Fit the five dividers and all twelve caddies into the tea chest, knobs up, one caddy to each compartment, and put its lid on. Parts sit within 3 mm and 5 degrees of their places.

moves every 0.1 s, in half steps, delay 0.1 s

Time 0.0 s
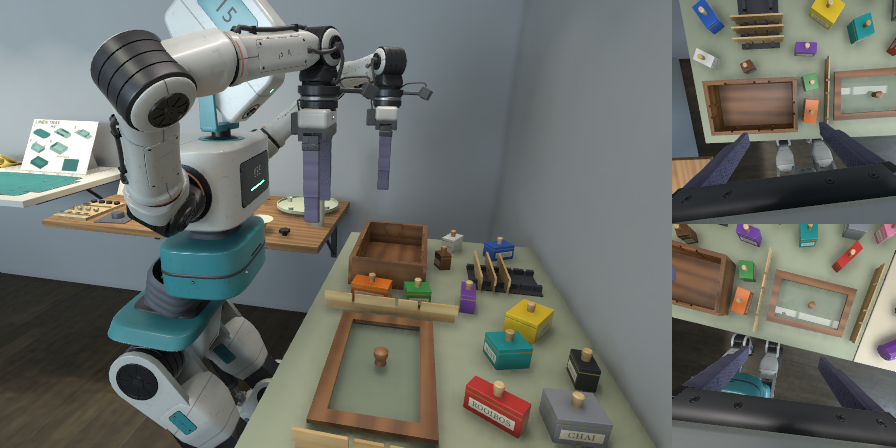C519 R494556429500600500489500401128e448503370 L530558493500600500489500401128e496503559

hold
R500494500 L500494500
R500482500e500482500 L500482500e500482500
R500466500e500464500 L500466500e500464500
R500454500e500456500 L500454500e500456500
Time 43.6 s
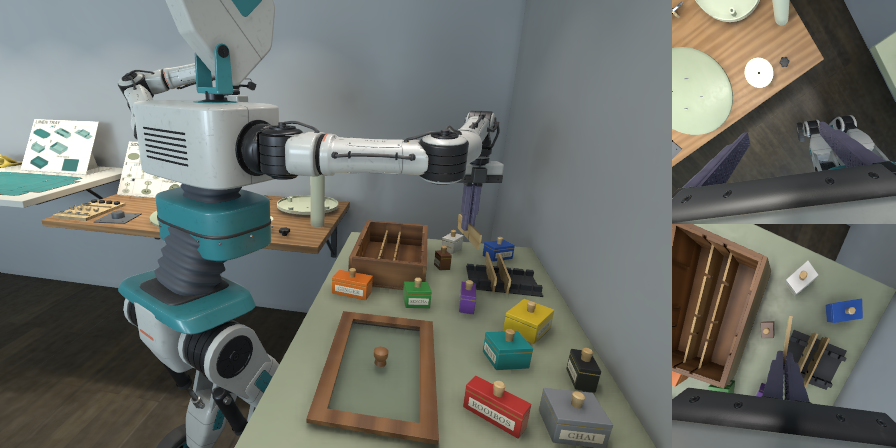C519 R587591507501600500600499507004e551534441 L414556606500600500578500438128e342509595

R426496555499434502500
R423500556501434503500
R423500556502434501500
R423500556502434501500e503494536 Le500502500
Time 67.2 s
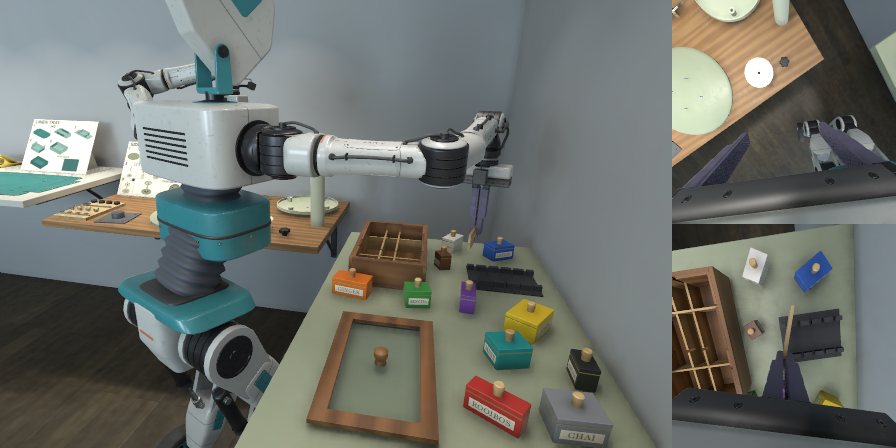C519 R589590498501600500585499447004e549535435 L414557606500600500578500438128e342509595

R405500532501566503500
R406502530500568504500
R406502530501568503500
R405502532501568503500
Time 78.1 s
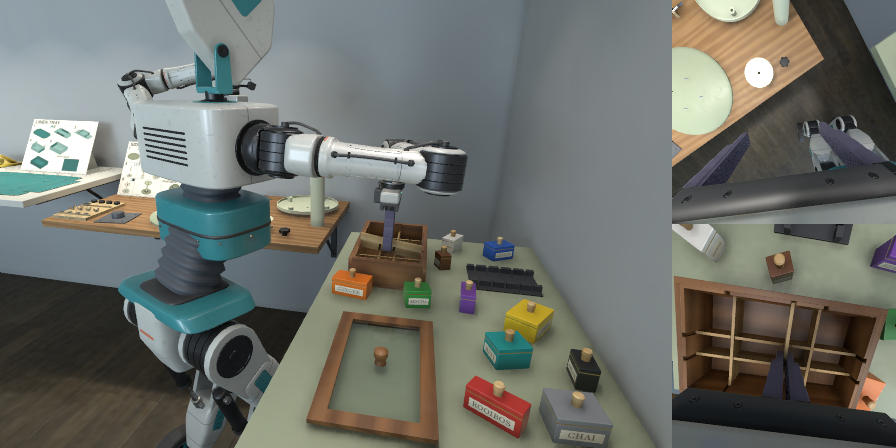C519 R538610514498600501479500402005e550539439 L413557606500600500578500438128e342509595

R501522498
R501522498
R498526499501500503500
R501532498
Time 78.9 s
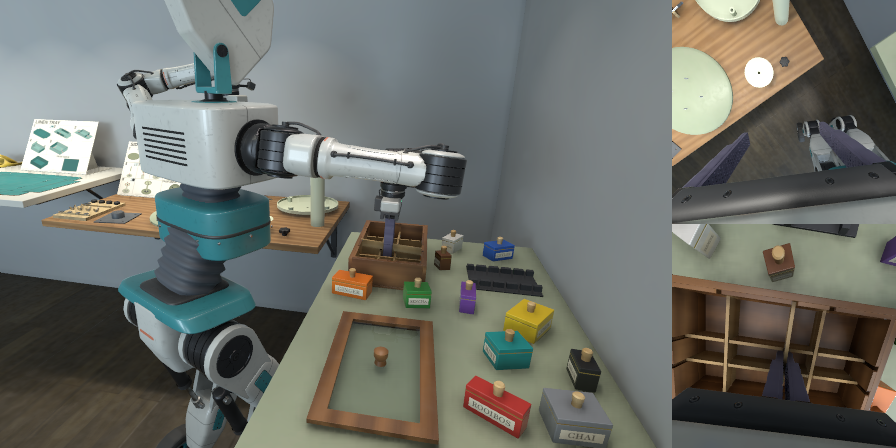C519 R538617514498600501479501402005e550541439 L413557606500600500578500438128e342509595

hold
hold
R500490500e501488498
R500472500
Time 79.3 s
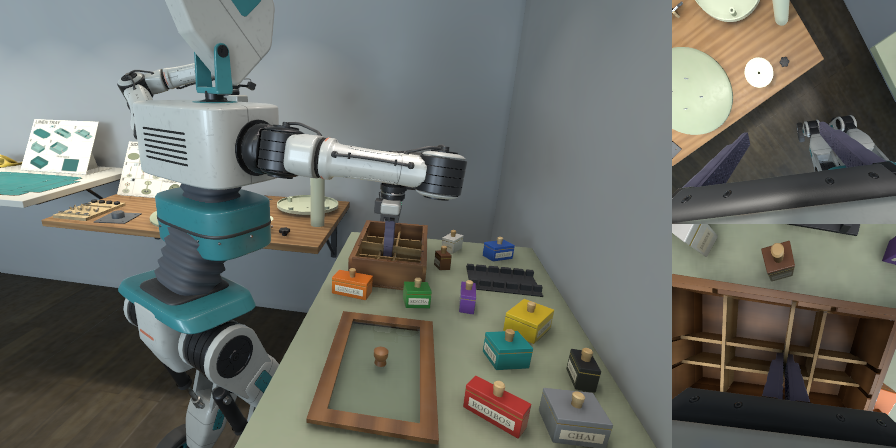C519 R538617514498600501479500402005e550542439 L413557606500600500578500438128e342509595

R499458502
R500458500
R500480500
hold
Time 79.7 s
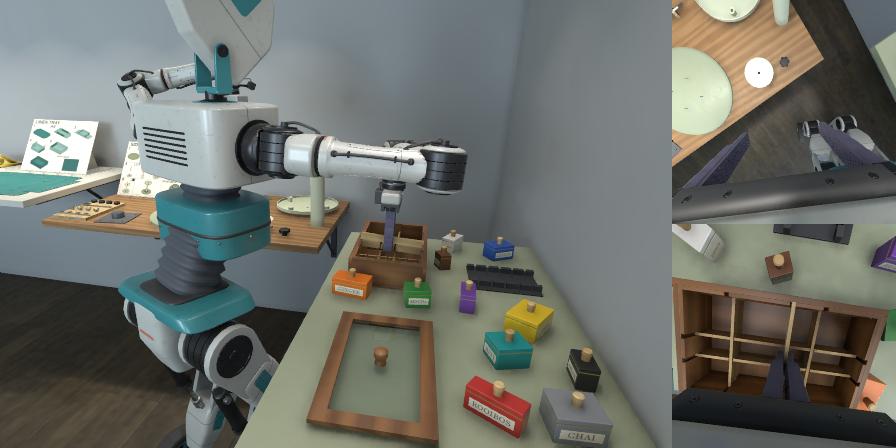C519 R538610514498600501479501402004e550539439 L413556606500600500578500438128e342509595

hold
hold
R500500500498500495500
R500500500497500489500
R500502500499500490500
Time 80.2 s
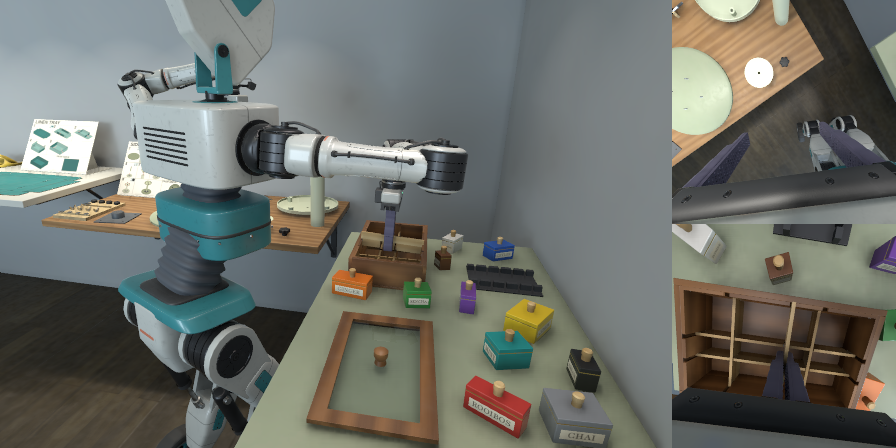C519 R538610514499600500479500402004e550539440 L414557606500600500578500438128e342509595

hold
hold
hold
hold
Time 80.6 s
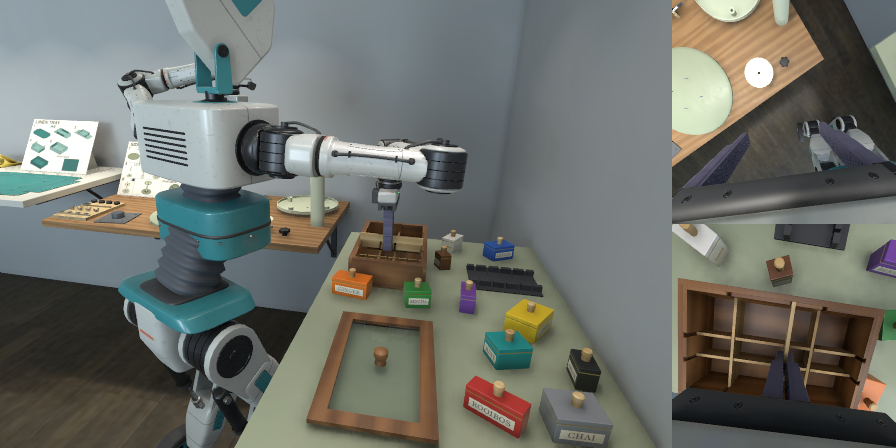C519 R538610514503600500479501402004e550539440 L414557606500600500578500438128e342509595

R501510498
R499518497
R499522497498500499500
R499524497
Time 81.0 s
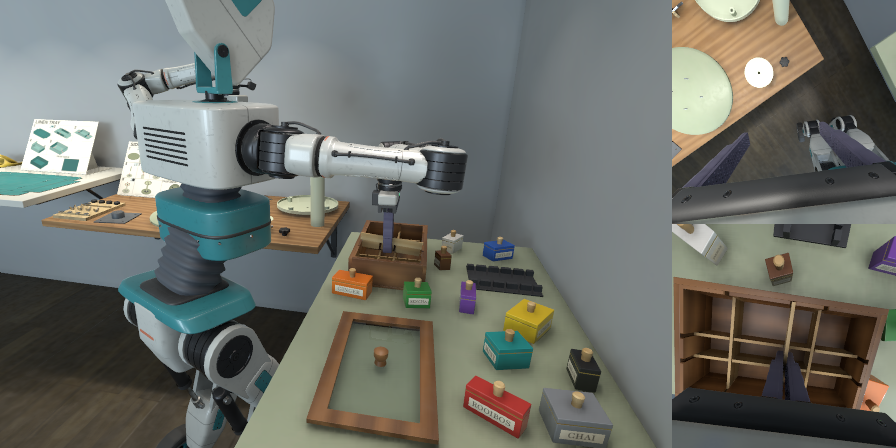C519 R538612514502600500479501402005e550539440 L413557606500600500578500438128e342509595

R501522498
R501522498
R502524496500500500500
R499526497
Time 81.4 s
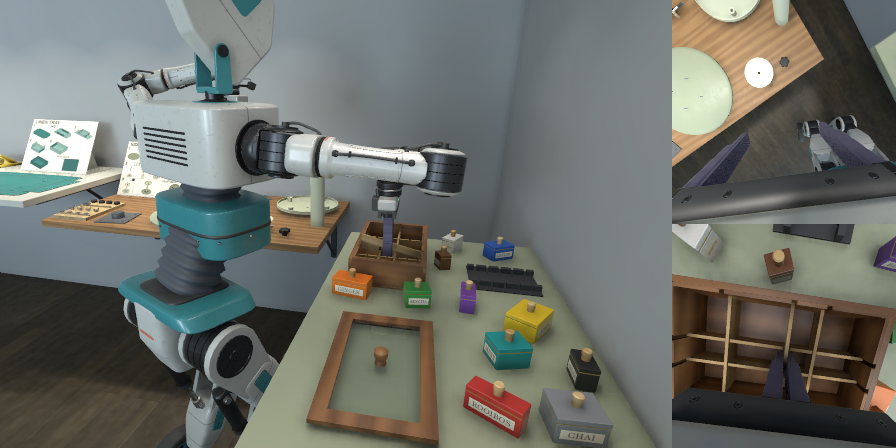C519 R538615514504600500479501402005e550540441 L413556606500600500578500438128e342509595

R499528497500500504500
R499526497
hold
hold
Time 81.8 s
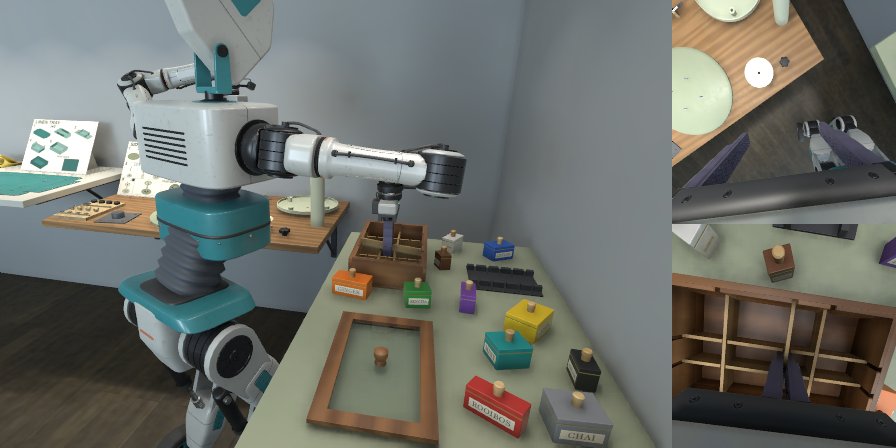C519 R538617514502600501479501402005e550541440 L413557606500600500578500438128e342509595

hold
R499496497
R499474497
R501446498
R501432498
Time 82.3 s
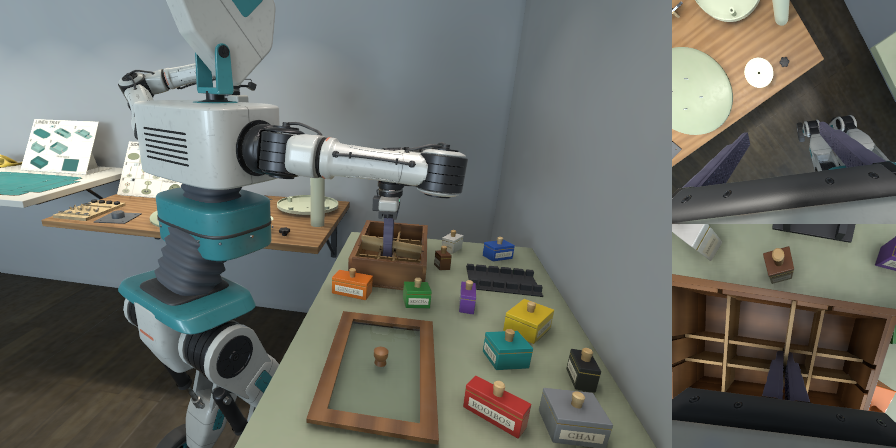C519 R538614514501600500479500402005e550541440 L414557606500600500578500438128e342509595

R498442499
R500458500
R500478500
R500494500
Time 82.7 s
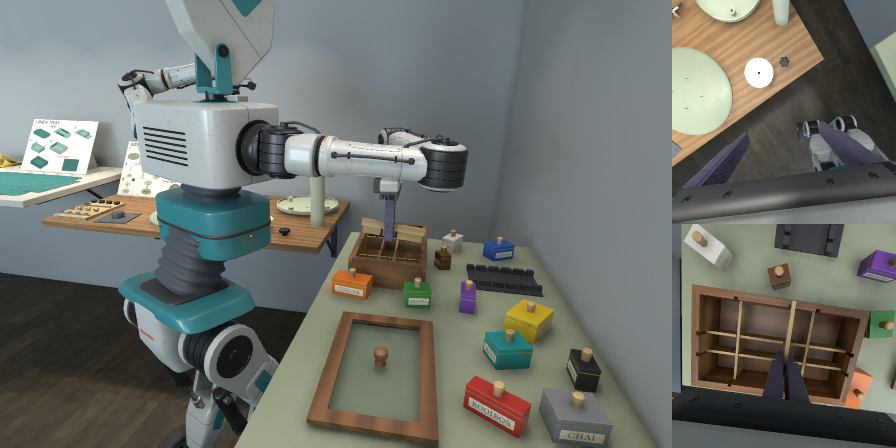C519 R538602514502600500479501402004e550537439 L414556606500600500578500438128e342509595

hold
hold
R504500502498500492500
R506500501498500483500
R506504501e502492508
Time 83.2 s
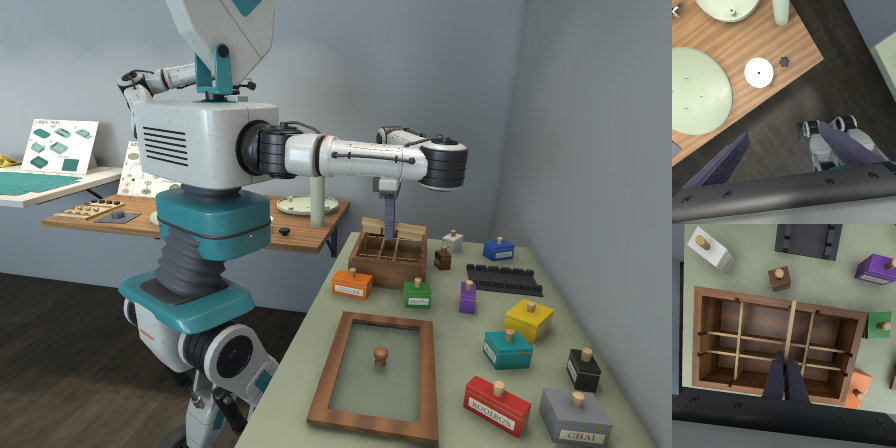C519 R539602514506600499479500402004e550537440 L414556606500600500578500438128e342509595

R502508501500500496500
R500514500499500497500
R500518500498500495500
R500518500
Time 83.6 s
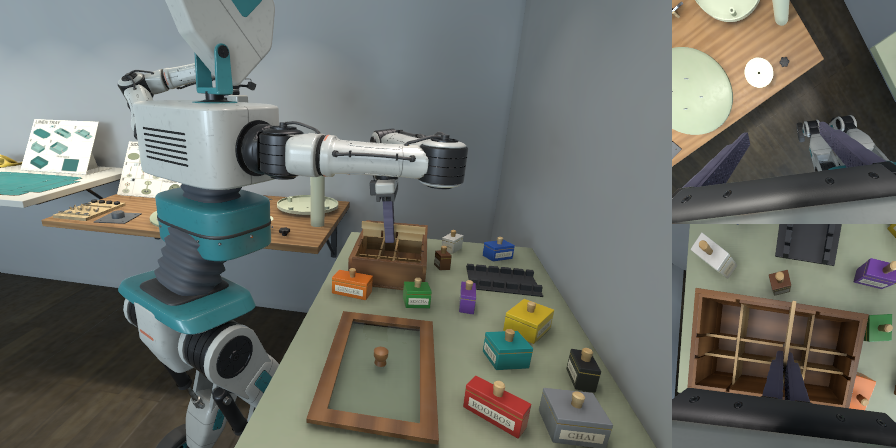C519 R539604514511599499479501402004e551537442 L414557606500600500578500438128e342509595

R500518500499500497500
R500516500
R500514500
R500510500
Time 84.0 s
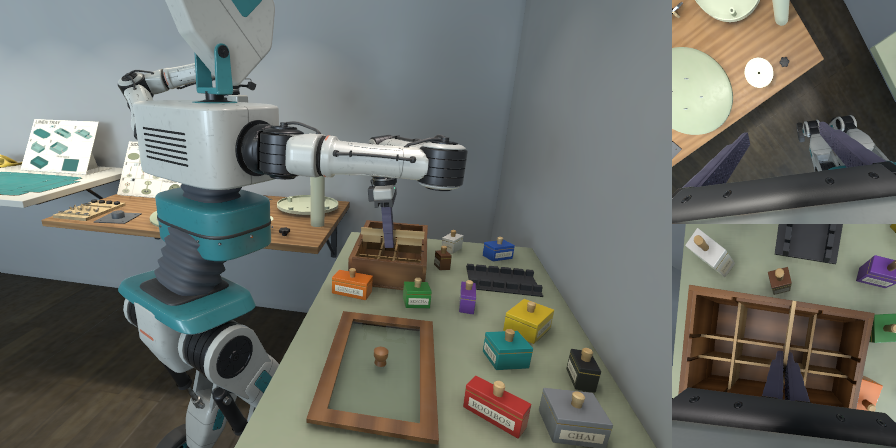C519 R539608514513599498479501402004e551538443 L414557606500600500578500438128e342509595

R497506501
R497504501
R498504499501500503500
R498506499
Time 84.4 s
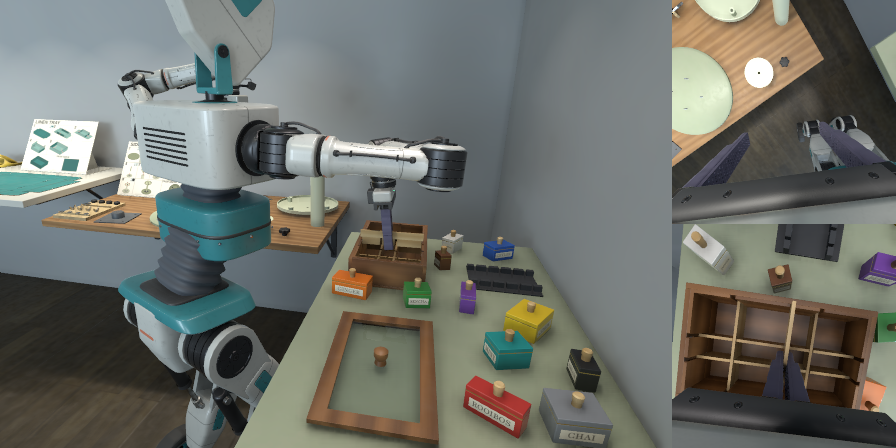C519 R539609514513599498479501402004e551538443 L414557606500600500578500438128e342509595

R500508500501500503500
R500510500501500503500
R500510500500500504500
R500506500501500503500
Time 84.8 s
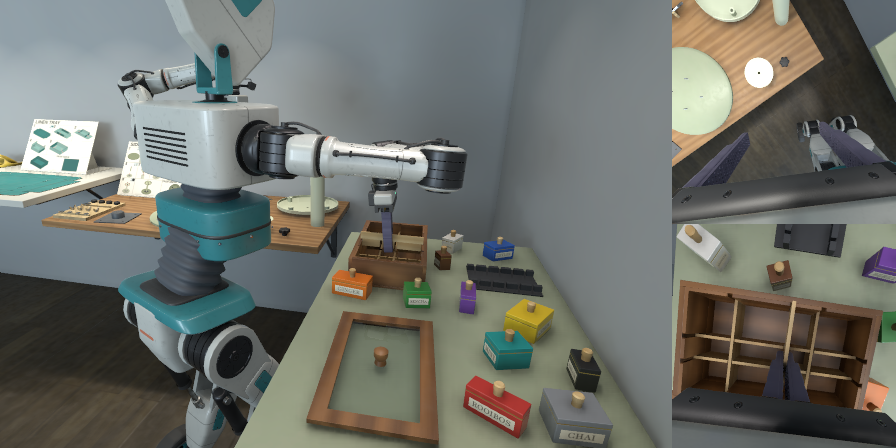C519 R539611514510599499479501402004e551539442 L414557606500600500578500438128e342509595

hold
hold
R500508500
R500516500
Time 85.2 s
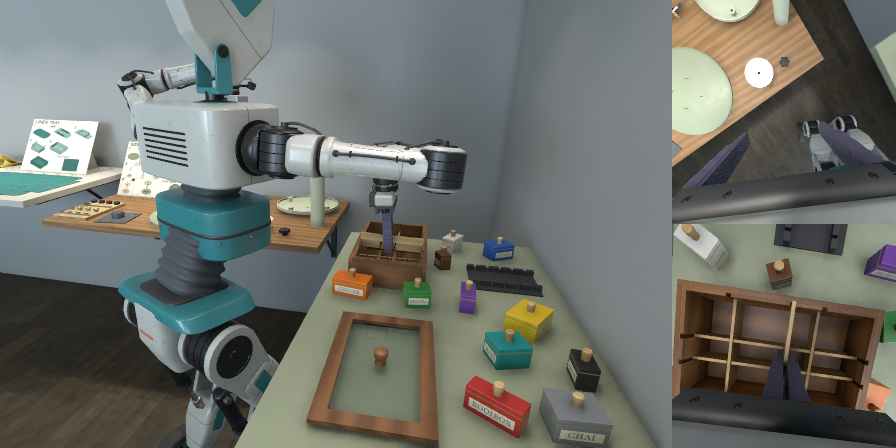C519 R539612514509600499479501402004e551539442 L414557606500600500578500438128e342509595

R500520500
R501522498
R501522498
R501522498
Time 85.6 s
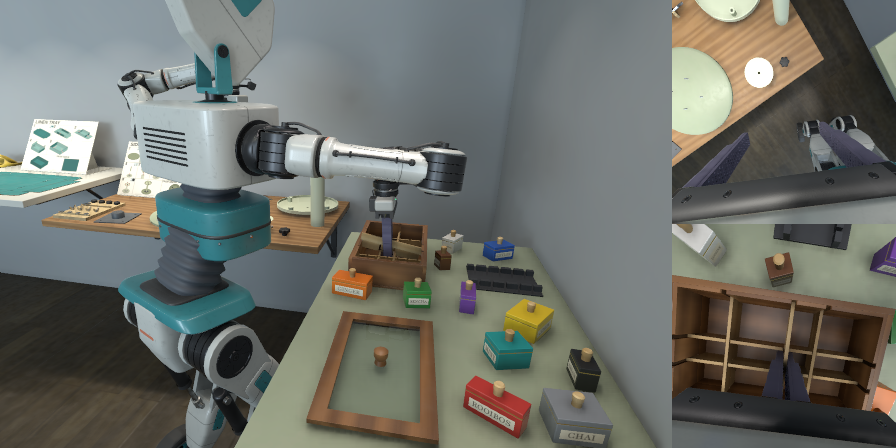C519 R539616514508600499479501402005e551540442 L413557606500600500578500438128e342509595

R500520500500500500500
R501522498500500504500
R501526498
R501524498
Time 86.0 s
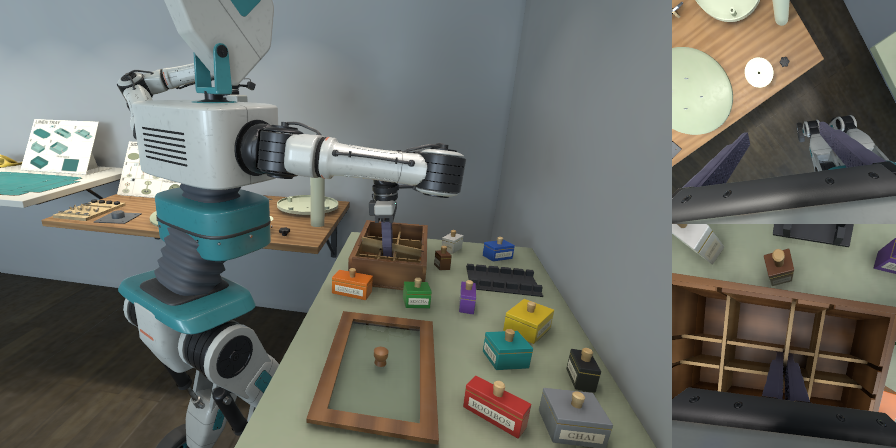C519 R539618514509600499479501402005e551541442 L413557606500600500578500438128e342509595

R499518497501500503500
hold
hold
hold
R500504500499500502516
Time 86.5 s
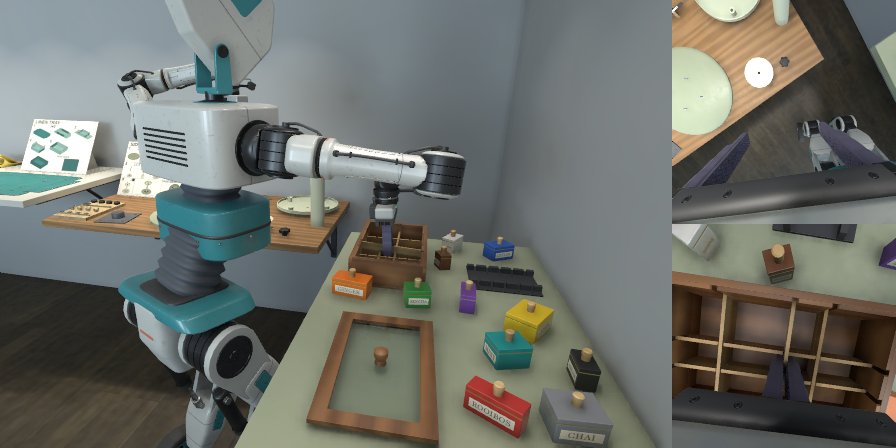C519 R539620514508600500479501402004e550542442 L413557606500600500578500438128e342509595

R499502502
R499500502
R499498502501500503500
R499484502503500511500
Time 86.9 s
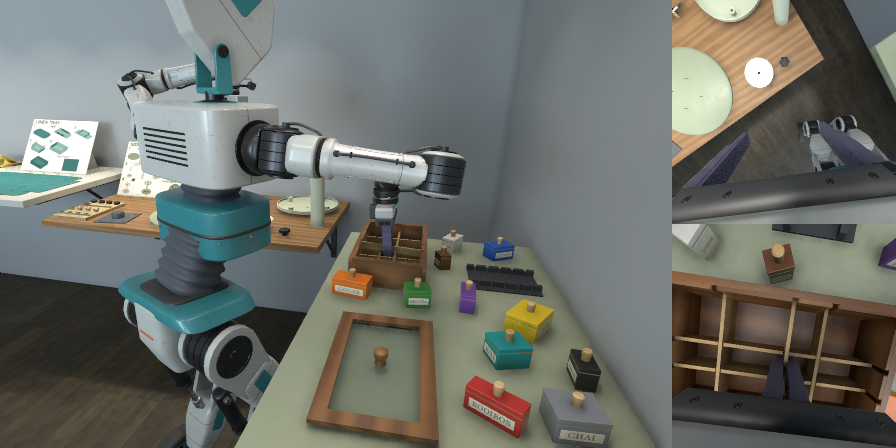C519 R539620514508600499479501402012e550542442 L414557606500600500578500438128e342509595

R500466500505500516500
R501460498504500518500
R501464498502500517500
R500478500501498510500
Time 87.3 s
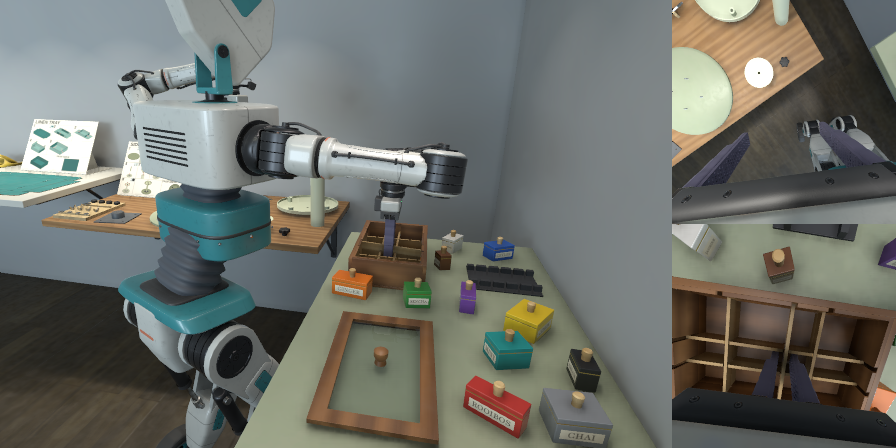C519 R539614514498600501479501402020e550540439 L414556606500600500578500438128e342509595

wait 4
R500500500500500500480
hold
hold
hold
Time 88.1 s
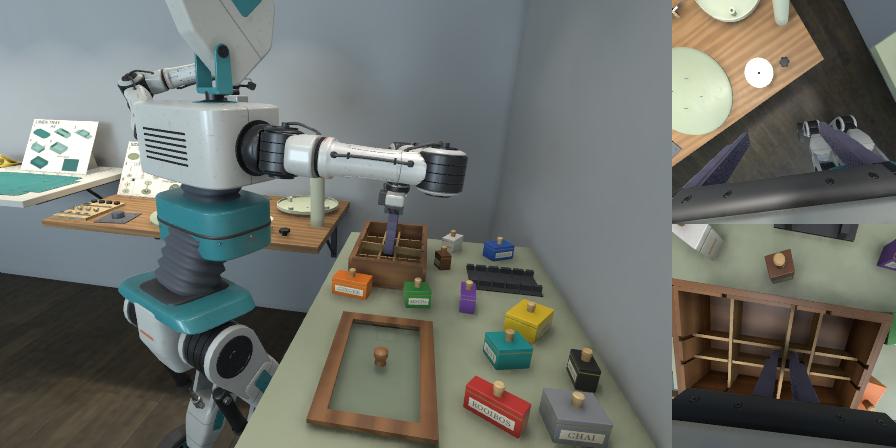C519 R539612514493600502480501402020e550540438 L414557606500600500578500438128e342509595

hold
hold
hold
R500498500499500497500
R500496500497502494500
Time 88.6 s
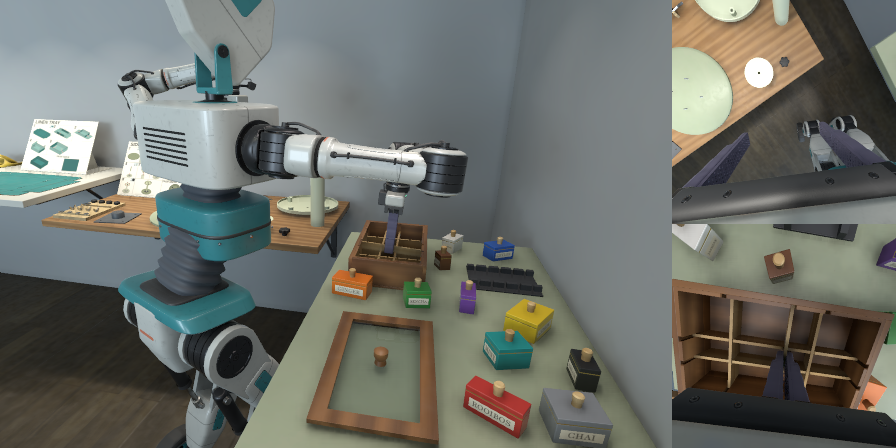C519 R539612514494600502479501402004e550540438 L414557606500600500578500438128e342509595

R500494500496500491500
R500496500498500492500
hold
R500502500
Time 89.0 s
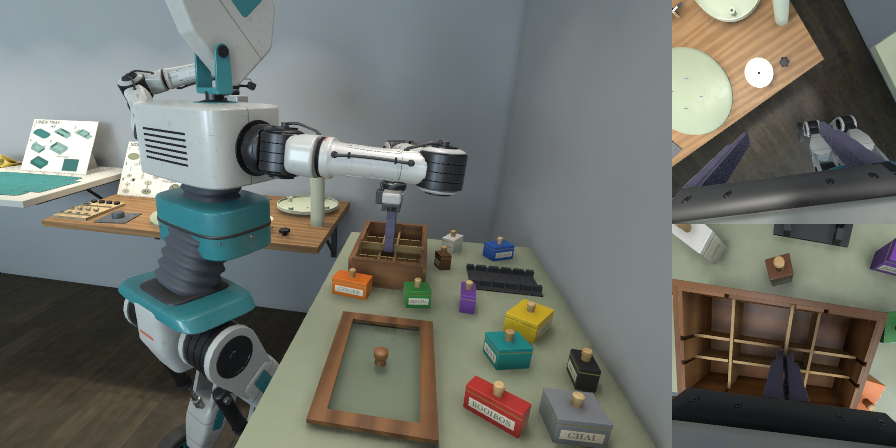C519 R539611514499600500479500402004e550539440 L413557606500600500578500438128e342509595

R500504500
R500506500
R500510500
R500510500
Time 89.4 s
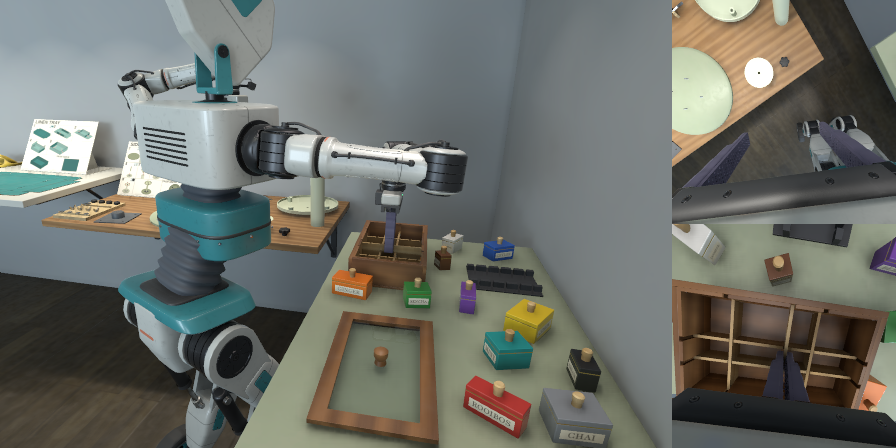C519 R539611514499600500479500402004e550540440 L414557606500600500578500438128e342509595

R500506500
hold
hold
hold
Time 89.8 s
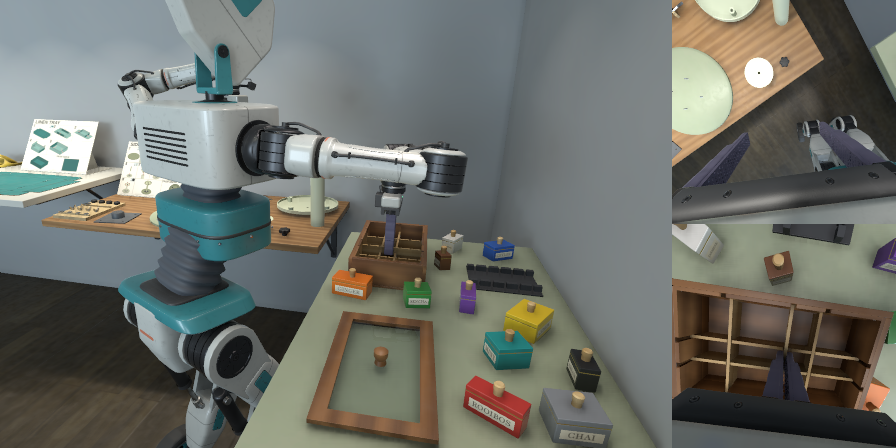C519 R539613514499600500479500402004e550540440 L414557606500600500578500438128e342509595

R498508499
R498514499
R497514501
R499510502
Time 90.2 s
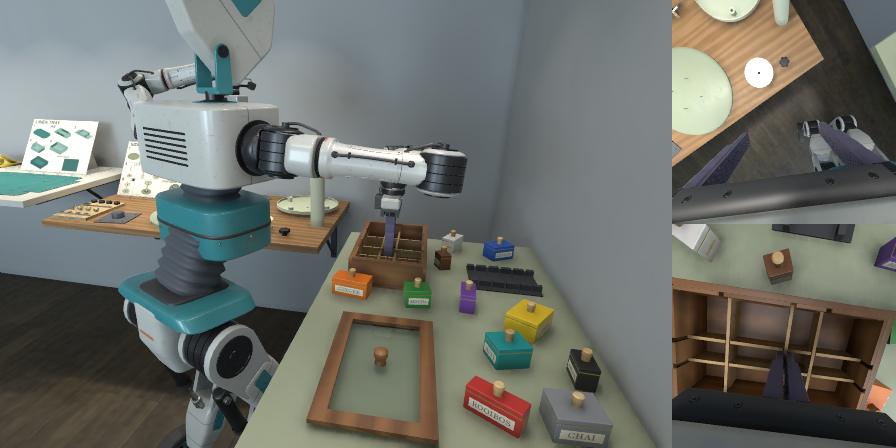C519 R539614514499600500479500402004e550541440 L414557606500600500578500438128e342509595

hold
R500504500
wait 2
R500504500500500500512
hold
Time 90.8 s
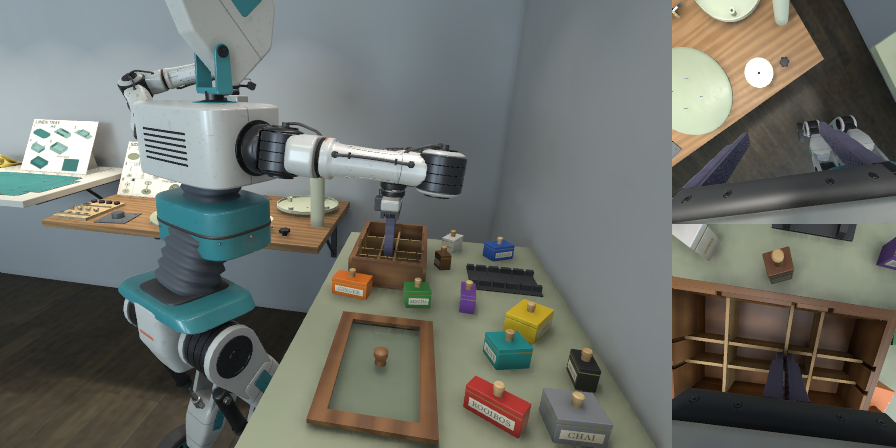C519 R539615514499600500479500402004e550541440 L413557606500600500578500438128e342509595

hold
hold
R500500500
hold
R500488500
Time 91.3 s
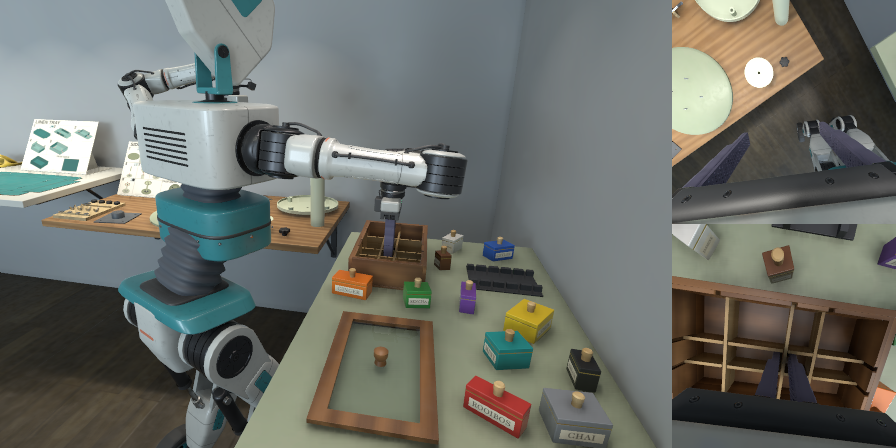C519 R539616514499600500479500402016e550541440 L414557606500600500578500438128e342509595

R500466500e501482498
R504442500500498500500
R507424499500492500500
R532426500500484500526
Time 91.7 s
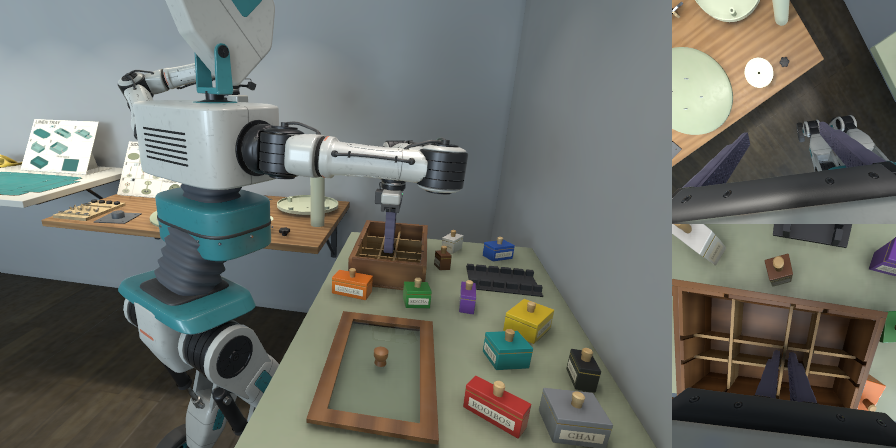C519 R539609514499600500479500402016e550538439 L414557606500600500578500438128e342509595

R569446499498476499500
R596470500498472499500
R606488499500472500500
R603498500500472500500
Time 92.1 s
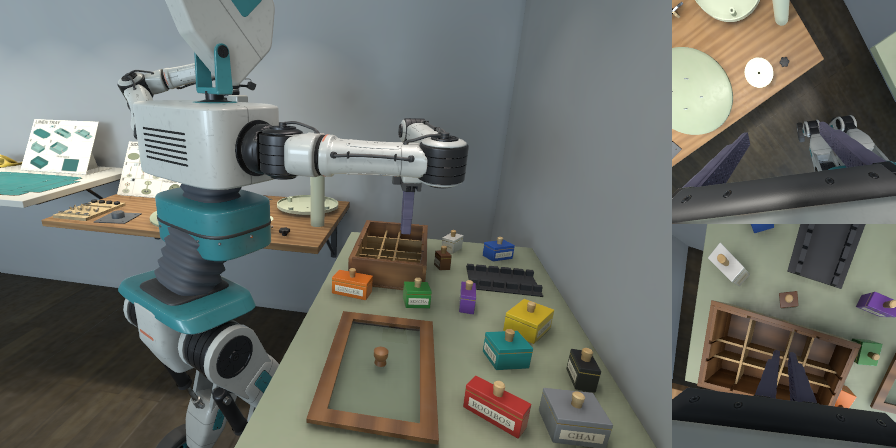C519 R552597514500600500496500400019e550535439 L414557606500600500578500438128e342509595

R594502499499474497500
R578504500499480497500
R560504499501488498500
R537502500
